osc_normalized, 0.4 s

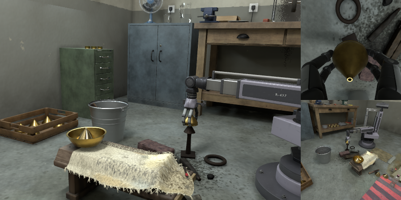R 383 -524 218, 1 0 -100, 74 67 0, 80, tips 19 -49 147, 18 47 147, -18 45 147, -18 -48 147. Camera 1055 792 662, -29 -93 -21, -96 29 3

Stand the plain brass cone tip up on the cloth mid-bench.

[0.001, 0.000, 0.184, 0.000, 0.000, 0.000, -0.02, 0.004, -0.007, 0.000, 0.000, 0.000, 0.000, 0.000, 0.000, 0.000, 0.000, -0.007, 0.000]
